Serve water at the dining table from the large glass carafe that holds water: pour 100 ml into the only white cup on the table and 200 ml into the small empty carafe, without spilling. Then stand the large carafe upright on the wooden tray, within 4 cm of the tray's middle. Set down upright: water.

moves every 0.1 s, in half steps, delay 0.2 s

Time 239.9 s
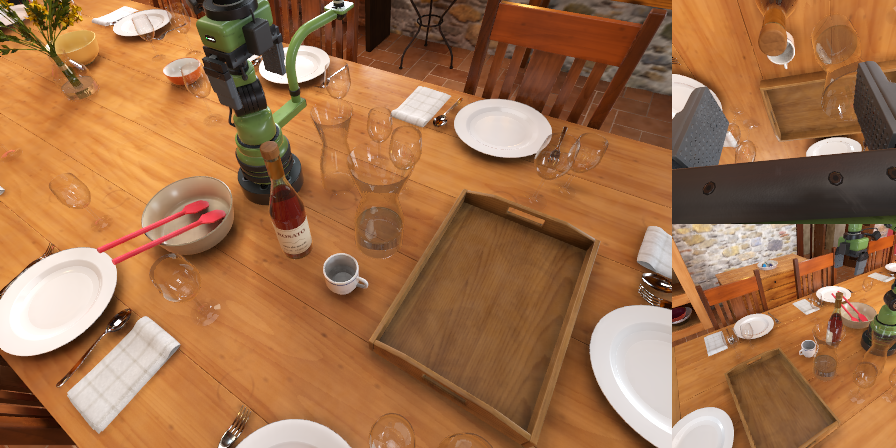C553 R461580374500600499557500582094

hold
R502502502498498500500
R507506503496496501500
R516516507492490502500
R526526509486486501500
R539540512480482500500
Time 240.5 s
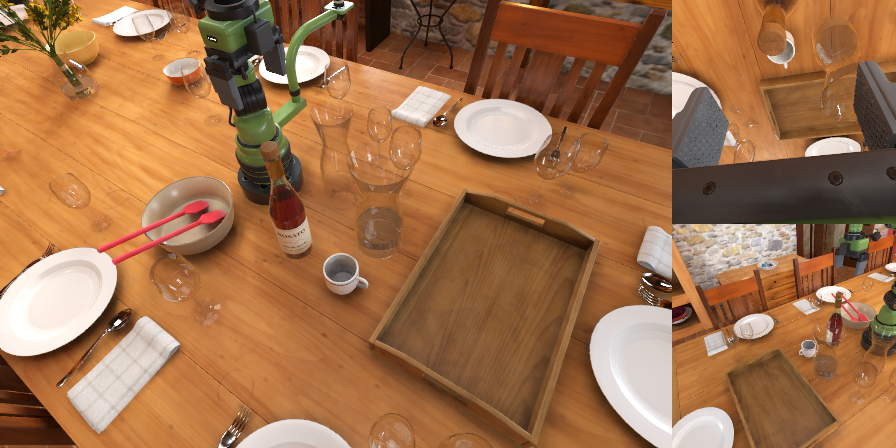C553 R462580374500600498556502583094

R550550514471478500500
R557558516467476497500
R561564515464476495500
R561568515463480492500
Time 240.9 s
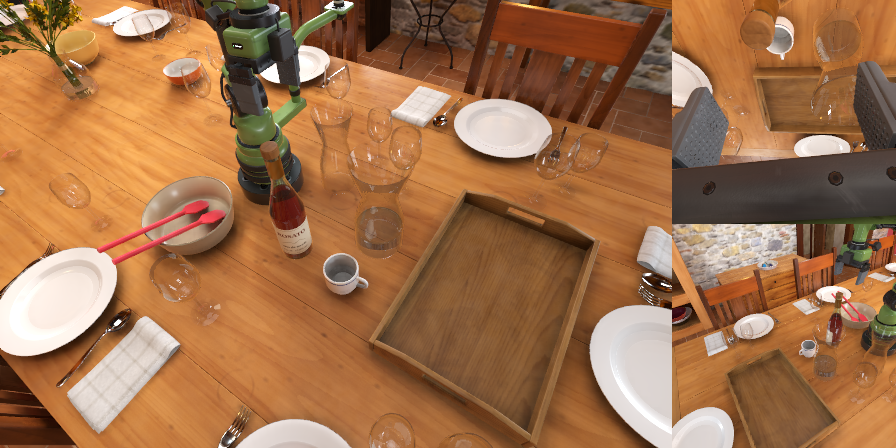C553 R468587376500599486547512587094

R558574514463482490500
R554578515464486485500
R550580514468490482500
R544582513475494479500
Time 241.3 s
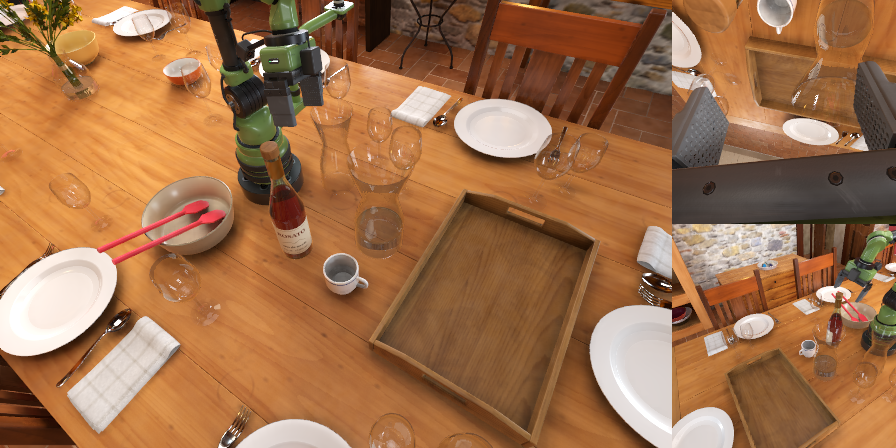C553 R478598378506594466538529588094

R537584512482498475500
R531586510492500471500
R526584507499504467500
R524582505509504465500
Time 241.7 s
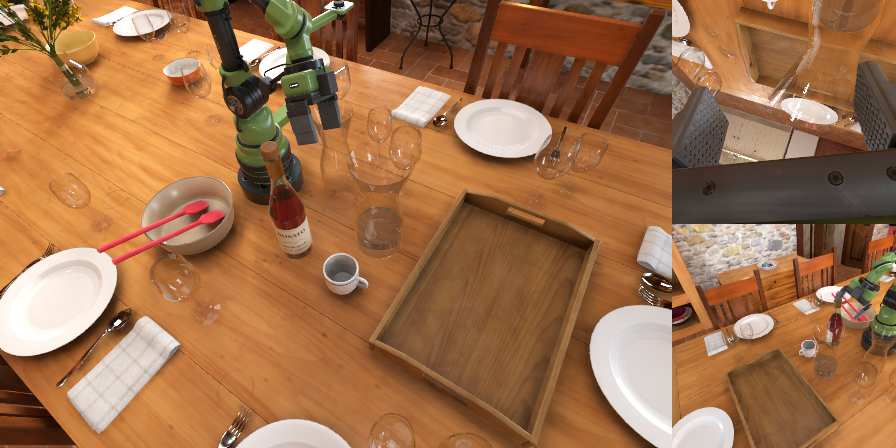C553 R485612380518587453539537584094

R523576501517504464500
R523570501523502462500
R526562498527500463500
R524552499525498466500
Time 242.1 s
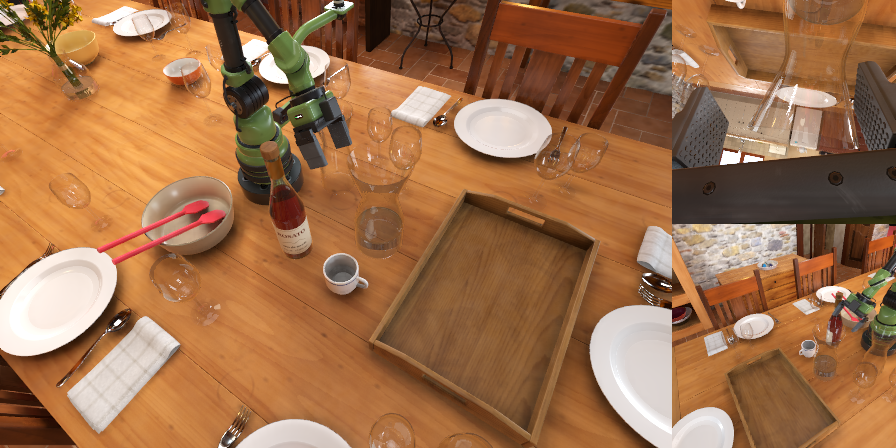C553 R489625380533584457547525585094

R524542497523496473500
R518532498518496478500
R514522497511496485500
R508512498506496490500
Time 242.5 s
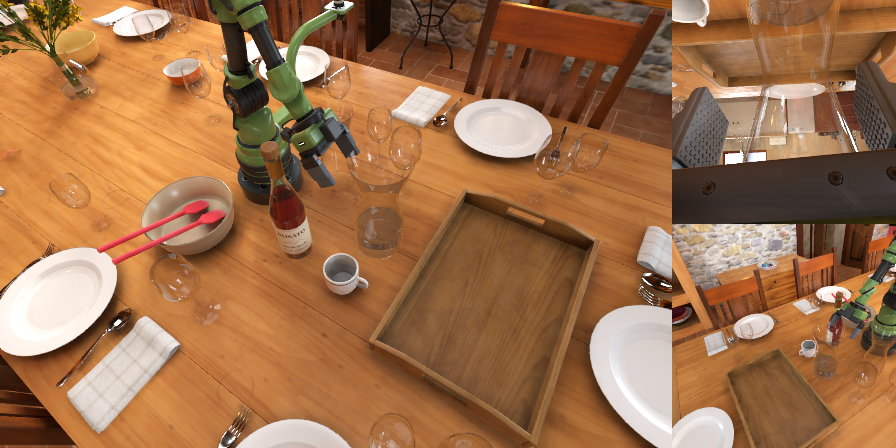C553 R493634380549582469549504587094

hold
hold
R500500500500500500500
hold
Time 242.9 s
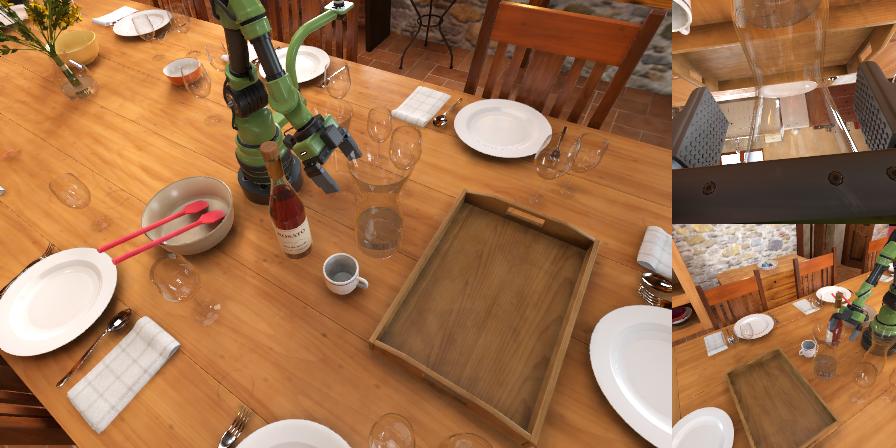C553 R494636380554580473547498588094

hold
R502504500502500500500
R504508499503498497500
R508518498508496492500
R512526499512496487500
R516534499513498485500
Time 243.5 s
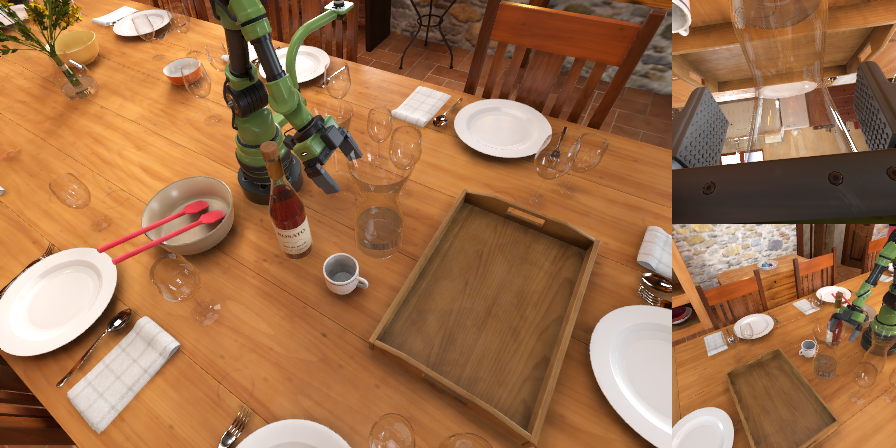C553 R495637380554580474547497588094

R520540500513498483500
R522544499511502483500
R526544498508504482500
R525542493502508483500
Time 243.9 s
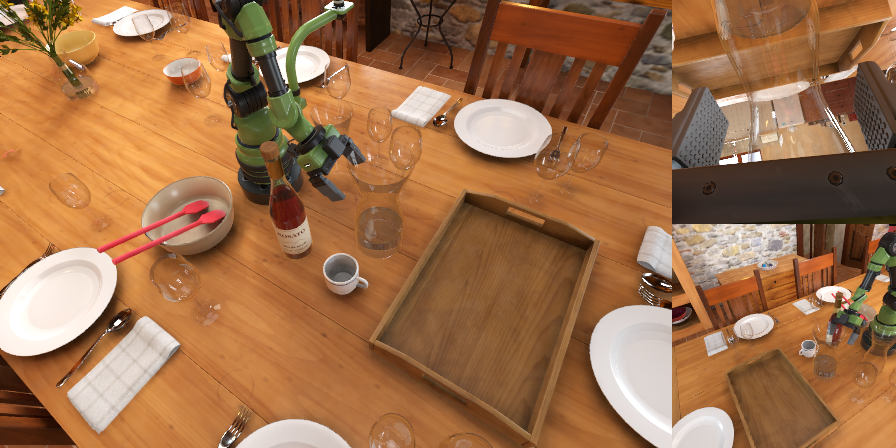C553 R497642380560577480545488589094

R526536486494508483500
R522530481488508482500
R520520477482506481500
R517512476477502480500
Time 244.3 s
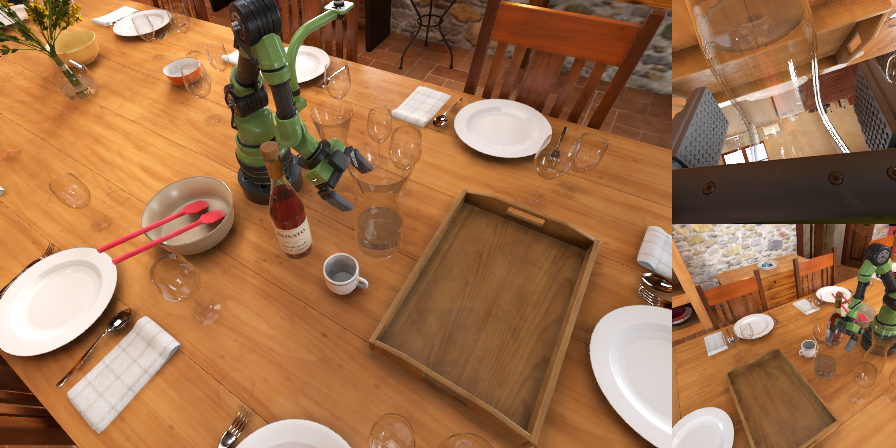C553 R501649379567571480546481587094

R516504478475500481500
R514496481475498481500
R513490483475496481500
R513486485475496479500
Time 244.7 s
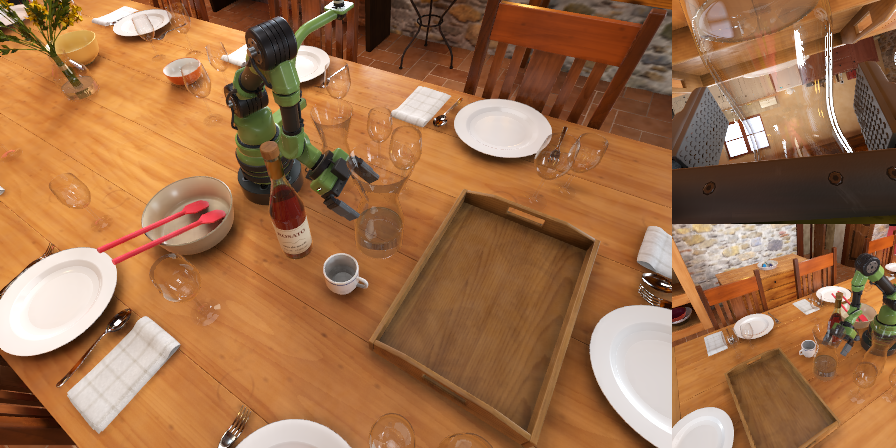C553 R504652375574561471546486588094

R514484487475496479500
R514482491475498479500
R513482493477500478500
R513482495478502476500
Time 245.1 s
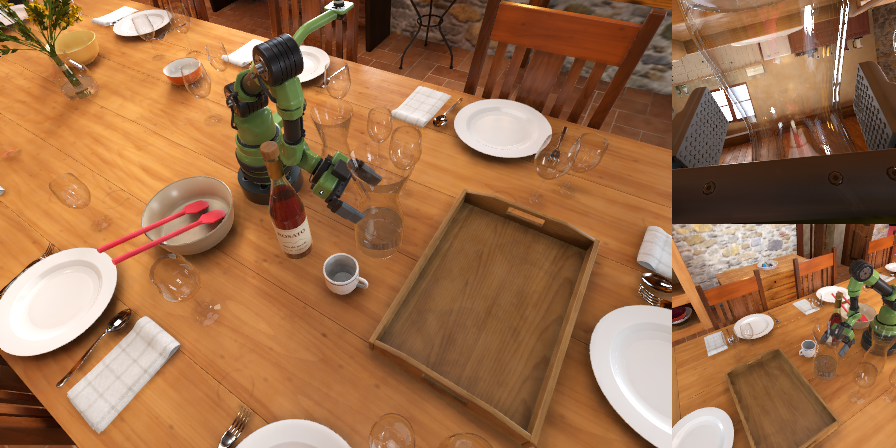C553 R507650372581547465543493590094

R513482495480504476500
R515486495482506475500
R517488492487506476500
R517492492489506478500
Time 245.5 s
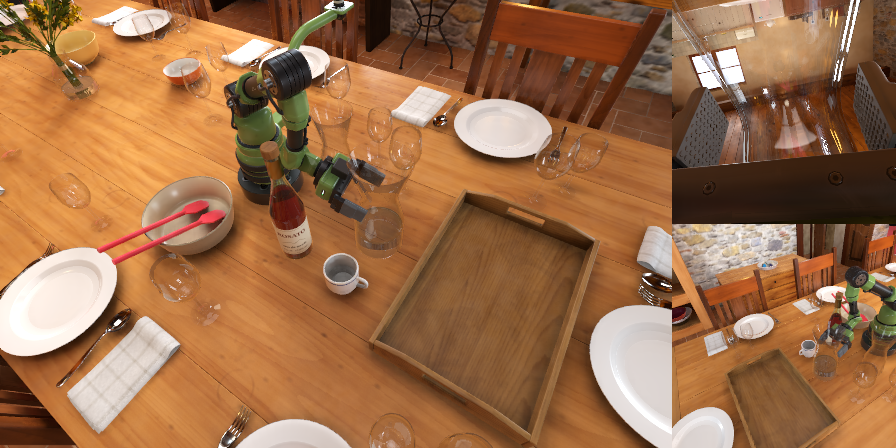C553 R509646371586530459543500590094

R517494492489506480500
R515498493490508482500
R514498491490508484500
R512500491490506484500
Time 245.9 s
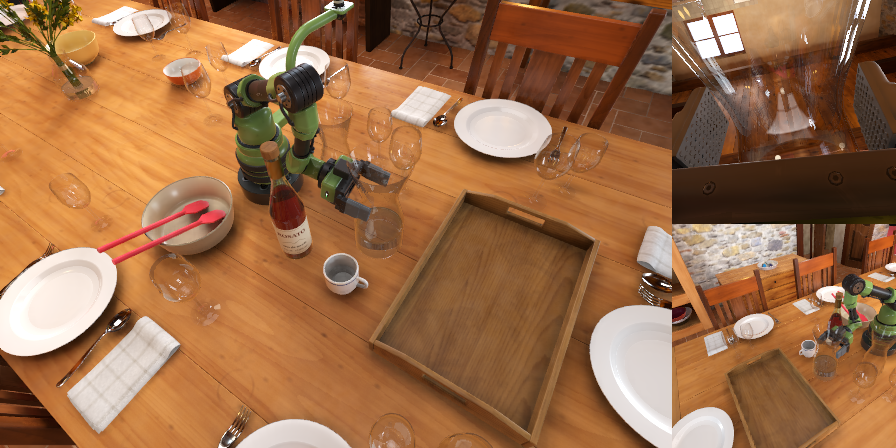C553 R512645370588517455546500589094

R512500491493506485500
R511502494493504487500
R509500496494504489500
hold
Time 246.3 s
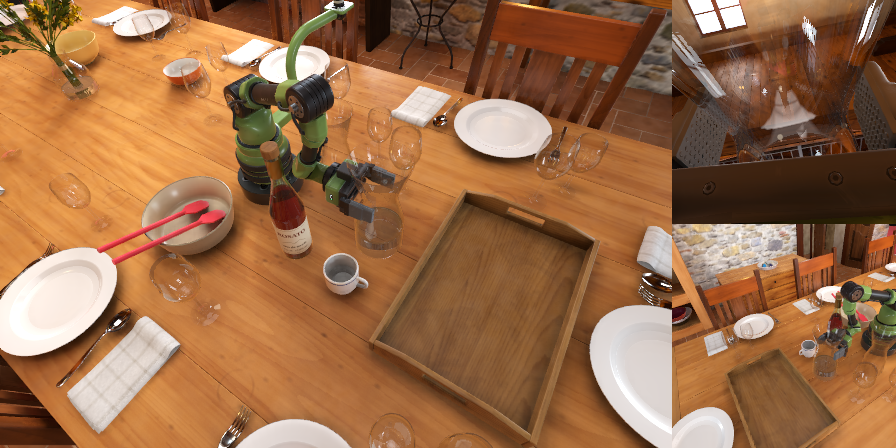C553 R514645369587506451549500587094

R504500499497502495500
hold
hold
hold
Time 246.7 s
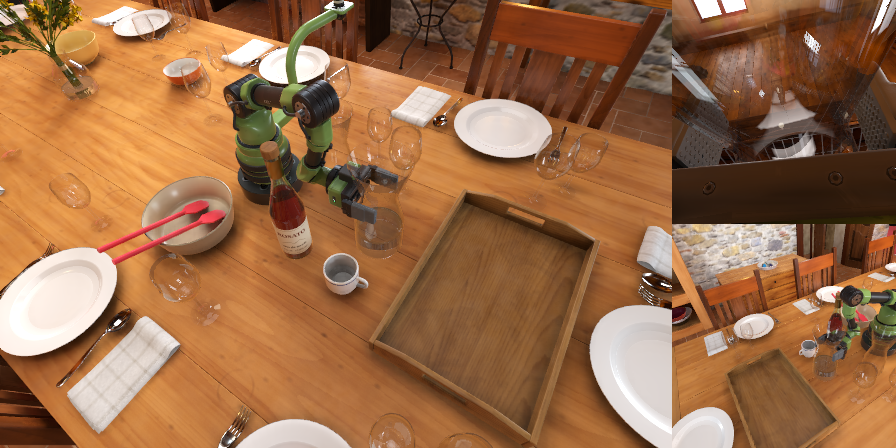C553 R515645368586501449551500586094

hold
R500500498500500500460
R500500498500500500460
R500500500500500500460
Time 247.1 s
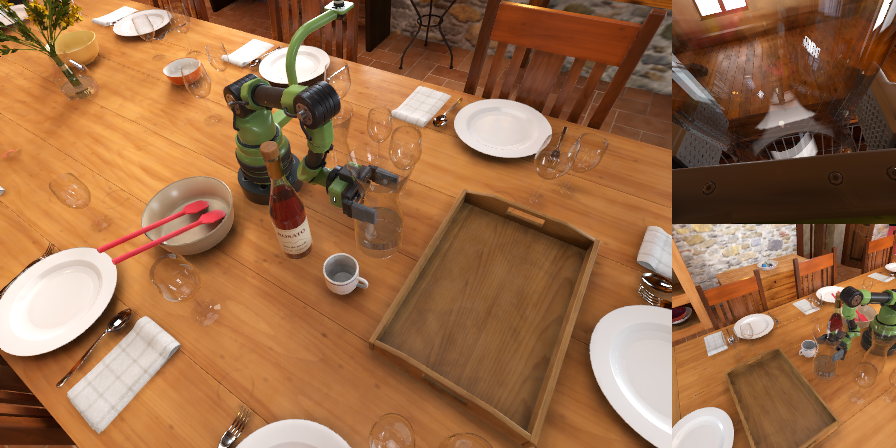C553 R515645368586500449551500586094

R500500500500500500490
R500500500500500500490
R500500498500500500490
R500494498
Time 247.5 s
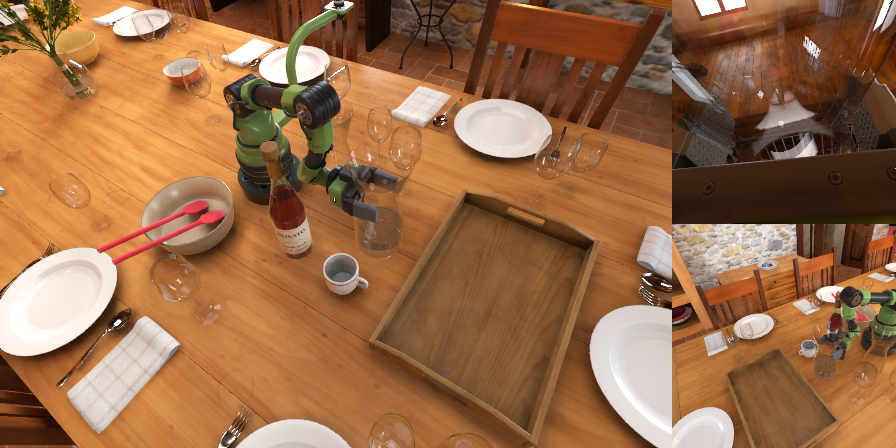C553 R515645368586500449551500586084

R498482500
R503464495498502500500
R512442487496502501500
R522426471492504502500
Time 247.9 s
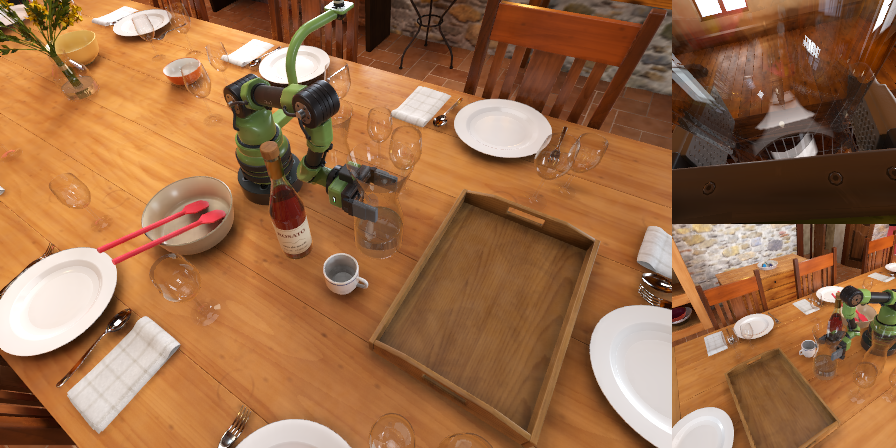C553 R515644368586500449551500586084

R531416454489506505500
R535414435485506507500
R537416418480504511500
R534424401475502516500
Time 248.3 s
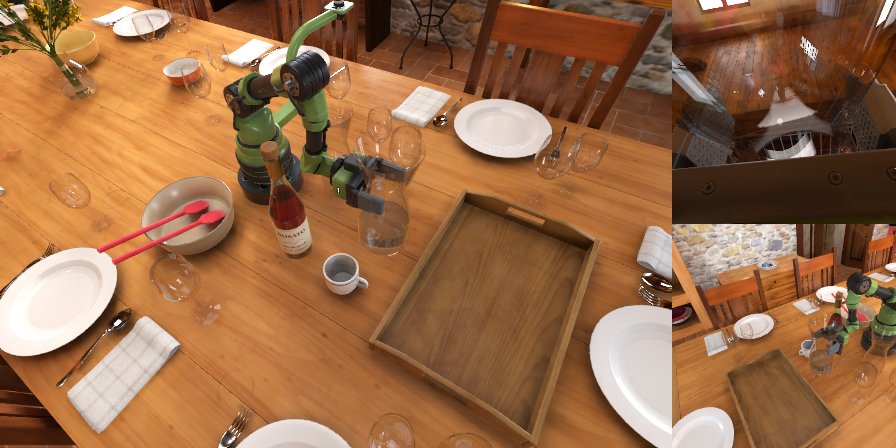C553 R519633363585500447553504584084

R525432388471498519500
R509442383467498519500
R491454385463496520500
R475466395464496522500
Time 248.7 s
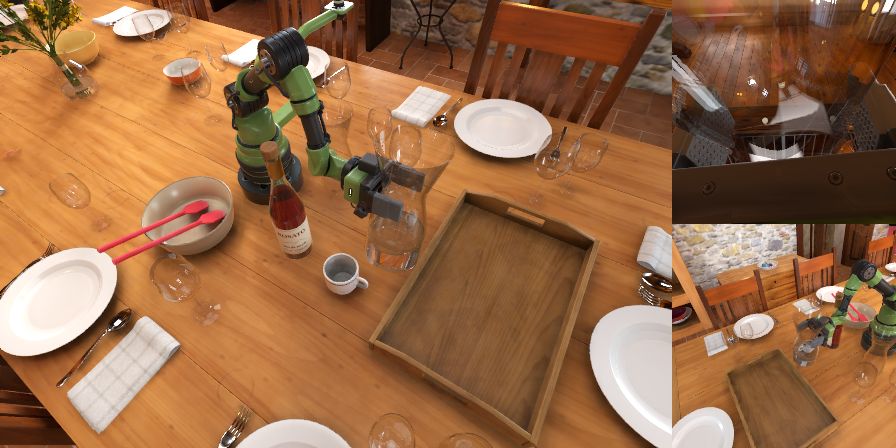C553 R524622347584500446553520583084

R461478406466496522500
R450488421467496519500
R442498433469496517500
R437506444471496517500
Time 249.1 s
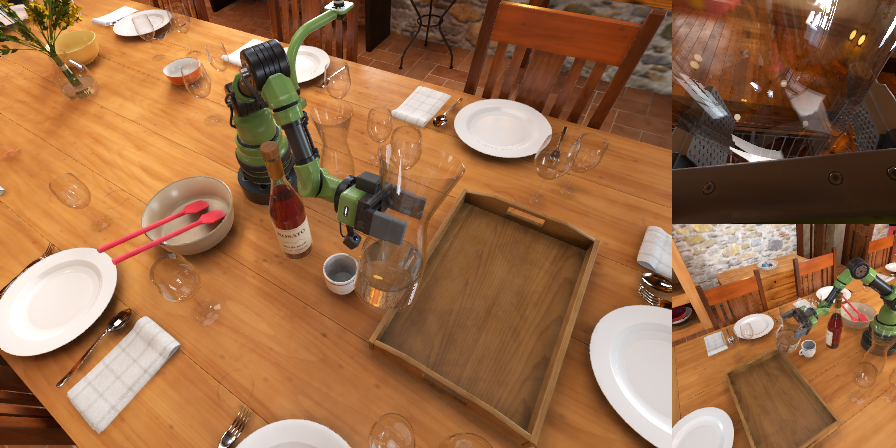C553 R521617330586500449546541578084

R430514452471498517500
R426522459471500517500
R421532466471502517500
R418540473471504517500
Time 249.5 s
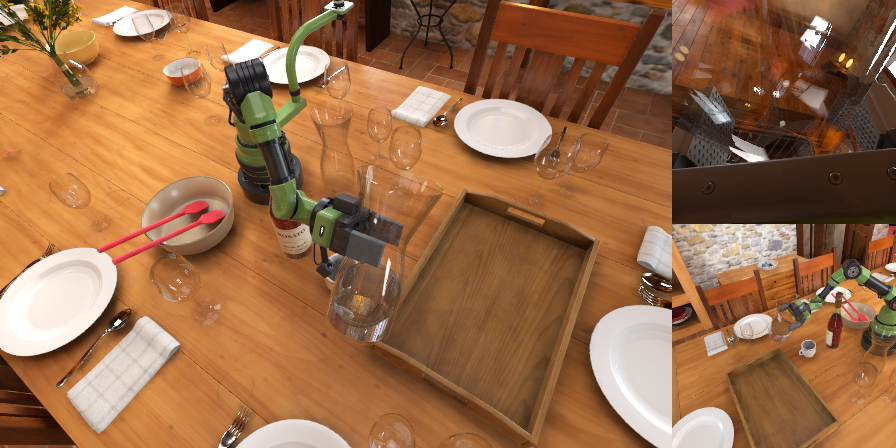C553 R510618321587500451540557571084

R417548477471506517500
R414558480471510517500
R411568485471512517500
R410578489471516519500
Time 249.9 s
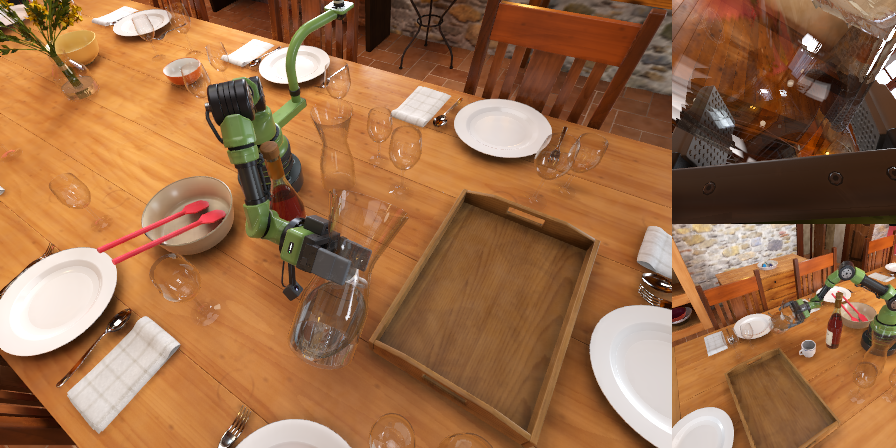C553 R497626316586500449536571561084

R411584495472516520500
R418584497474518520500
R426578500476518520500
R439568501479516517500
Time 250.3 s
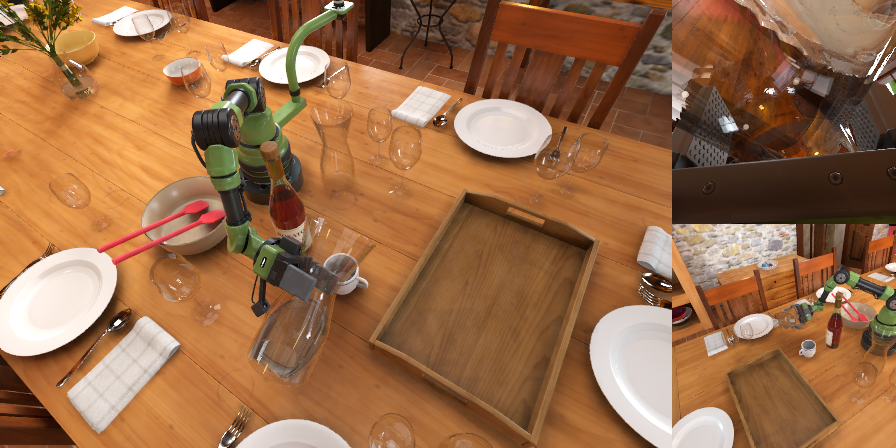C553 R482639314581500442533582546084

R449558501483514514500
R462544502486512511500
R474530502490508510500
R484516501492506508500
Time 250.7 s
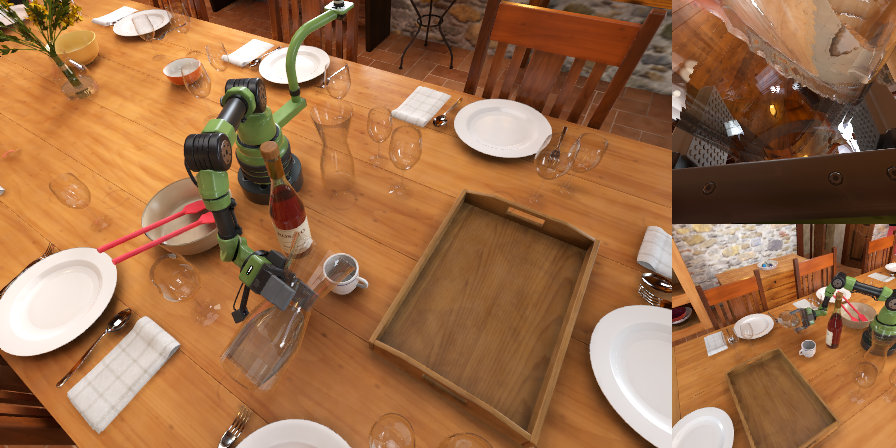C553 R472651314576499435530589534084

R494506499
hold
hold
hold
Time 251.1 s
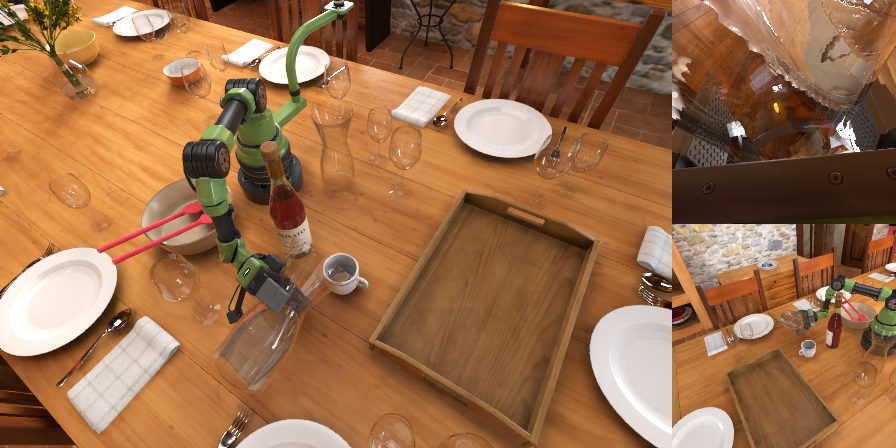C553 R469654315573500432529591531084

hold
hold
hold
hold
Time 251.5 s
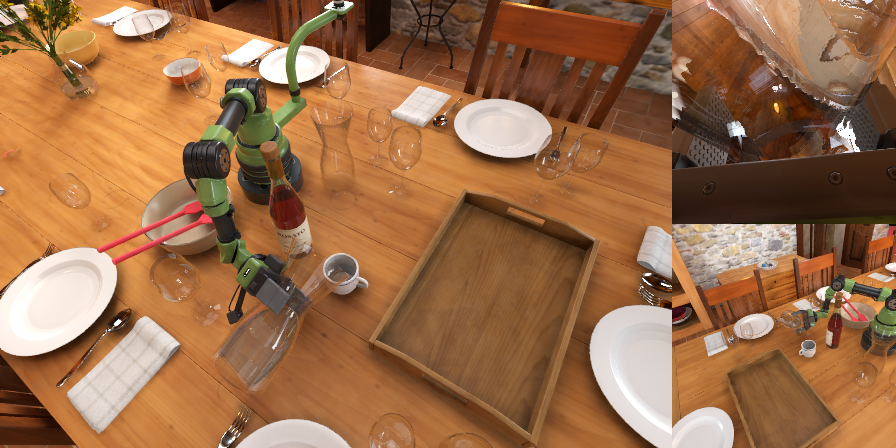C553 R469654315573500432529591531084

hold
R500502500492498508500
R500510502485498514500
R501516504481498516500
R503518503480500519500
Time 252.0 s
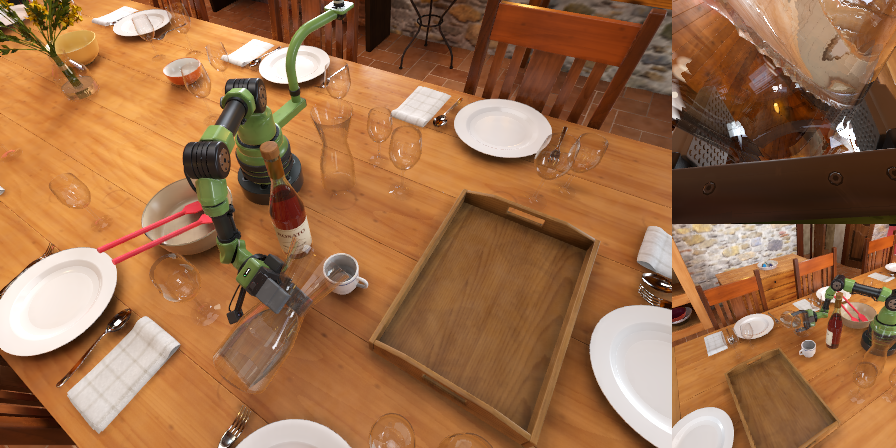C553 R469654315574500432529591531084

R503514503480500519500
R505506503480500519500
R503496503483500516500
R503492503486500513500
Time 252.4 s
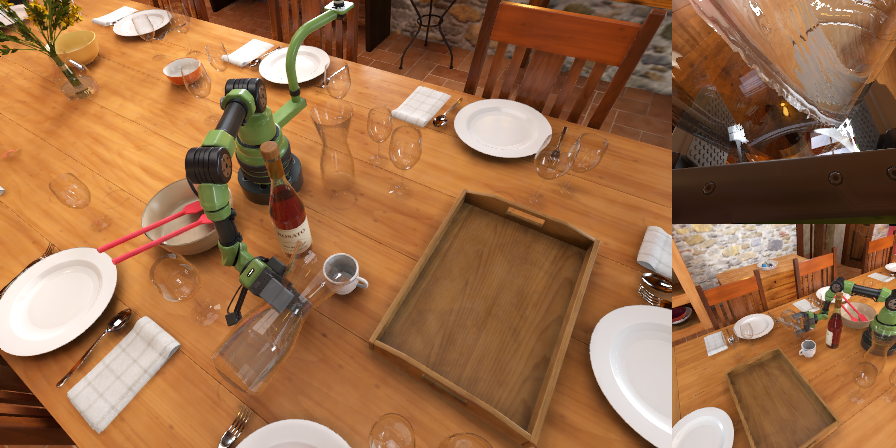C553 R469657315574500433521595522084

R502490502
R502490502490498508500
hold
R500492502492500508500
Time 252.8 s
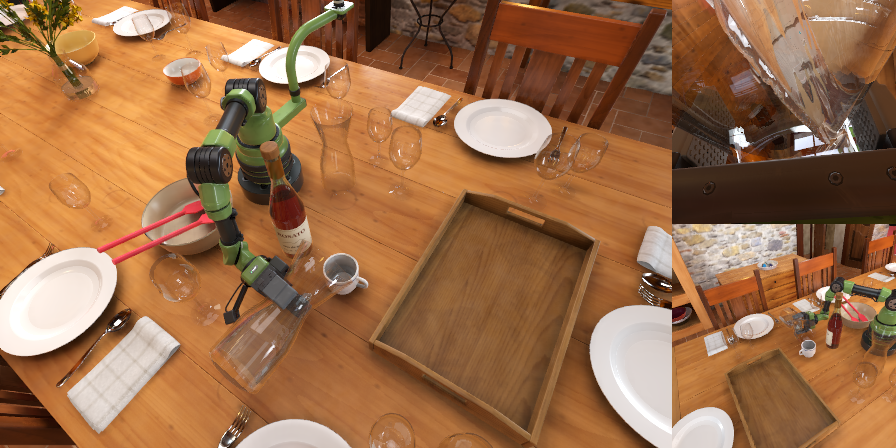C553 R470657316574500433515598516084

R500494500491500506500
R500494500
R502494500493500506500
hold
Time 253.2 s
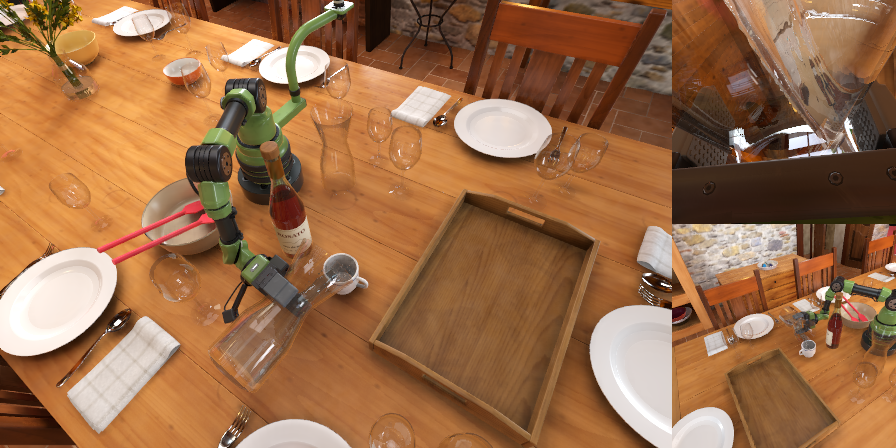C553 R470656316574500433512598513084

R502494502493500506500
R500494502
R500494502493500506500
R500494500
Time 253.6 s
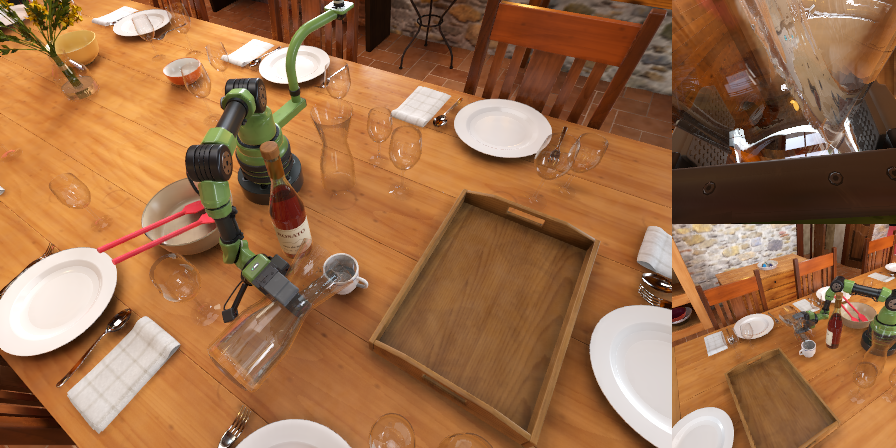C553 R470656316574500433511599512084

R500494500
R502494500495500505500
hold
R500496500
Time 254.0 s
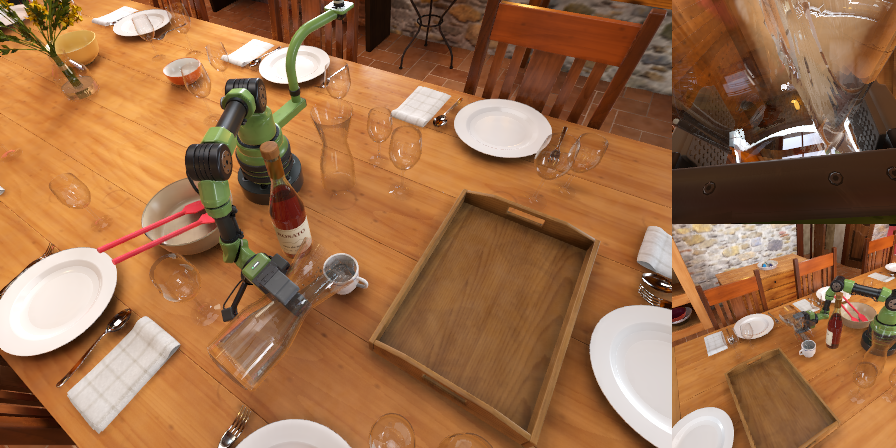C553 R470655316574500433510599510084

R497508497507500492500
R492516493519500482500
R490502490527500474500
R490476490531500471500
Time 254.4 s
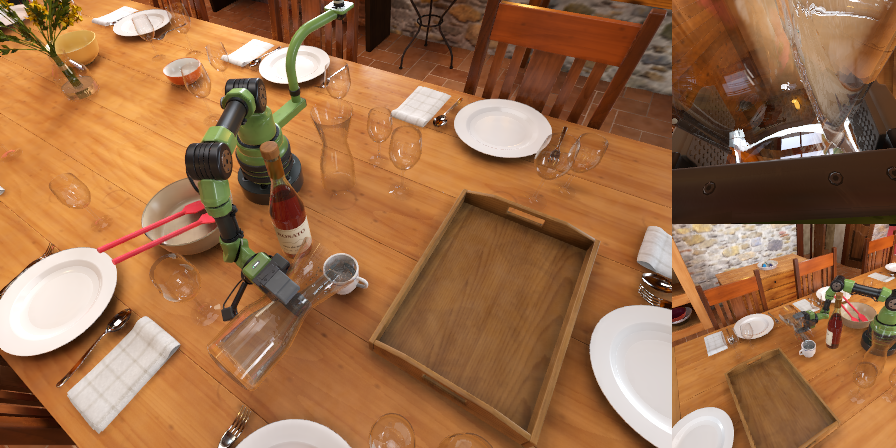C553 R470655316574500433510599511084

R492454492531500471500
R495448495531500471500
R498458498524500476500
R500472500515500484500
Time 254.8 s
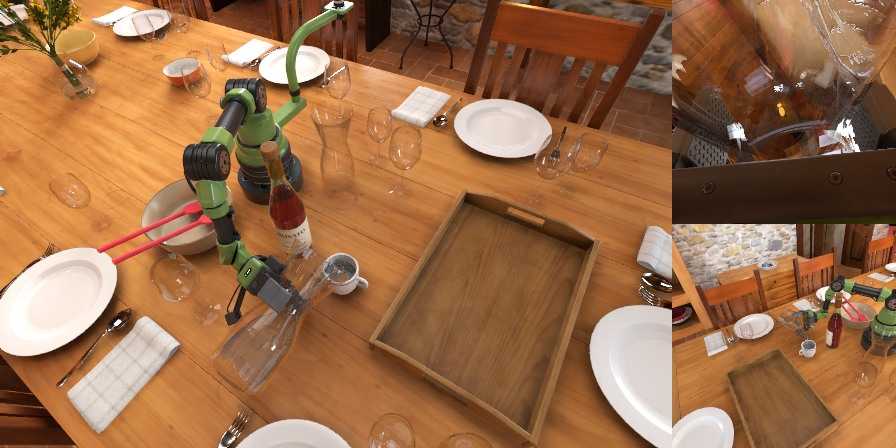C553 R469654315574500433527592529084

R500484500
hold
hold
hold
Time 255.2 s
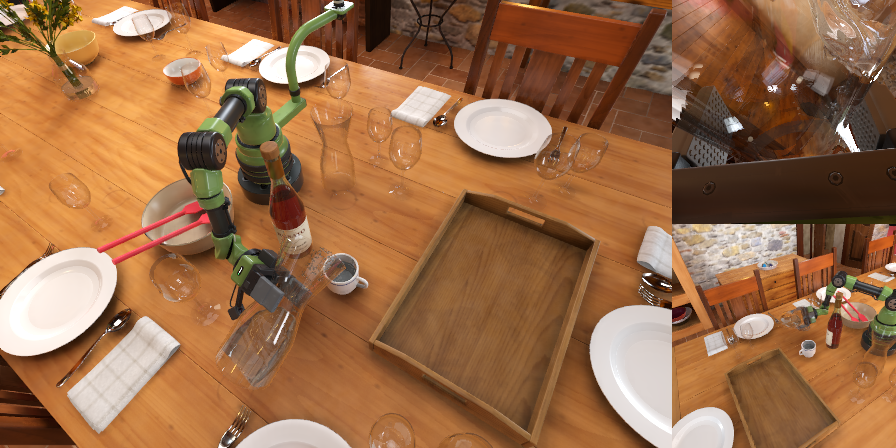C553 R469649315574499433538583541084

hold
hold
hold
hold
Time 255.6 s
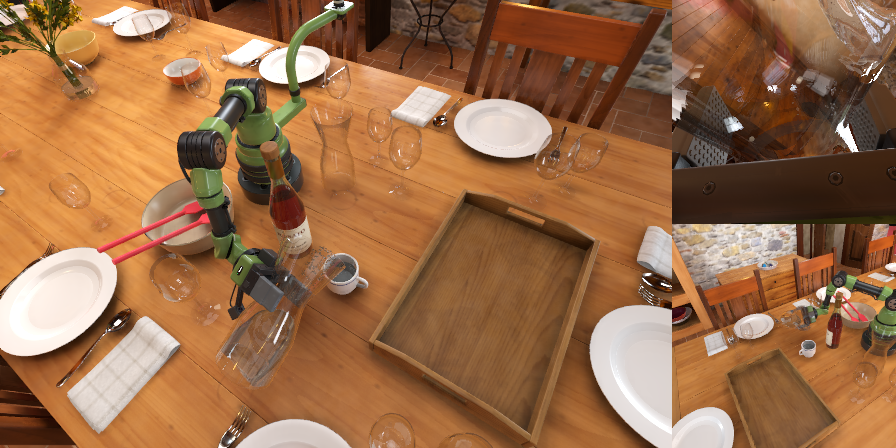C553 R468649315574499433538583541084

hold
hold
hold
hold
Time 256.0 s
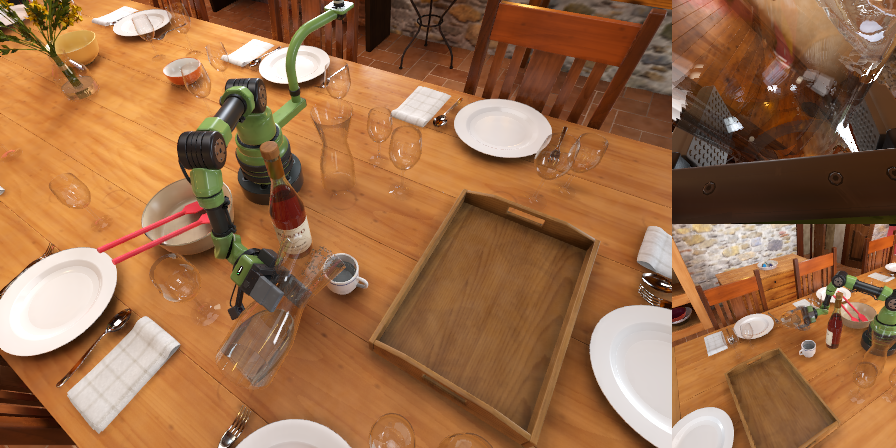C553 R468649315574499433538583541084

hold
hold
hold
hold
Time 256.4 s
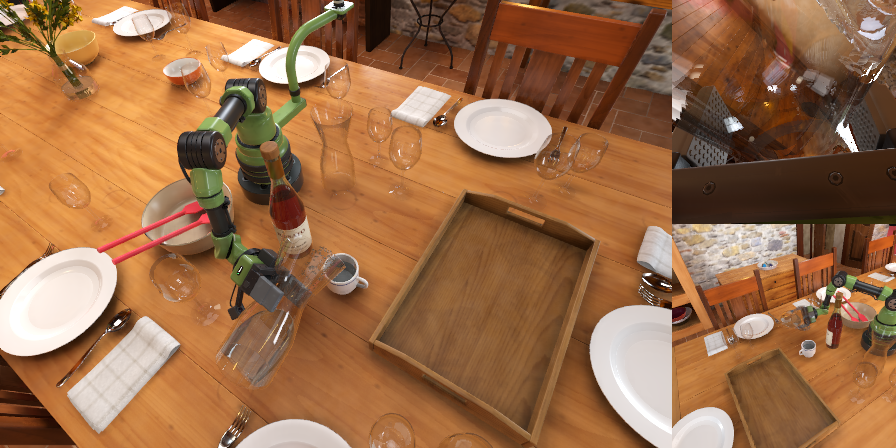C553 R468649315574499433538583541084

hold
R505492503497498503500
R512488508497492503500
R522478518495482503500
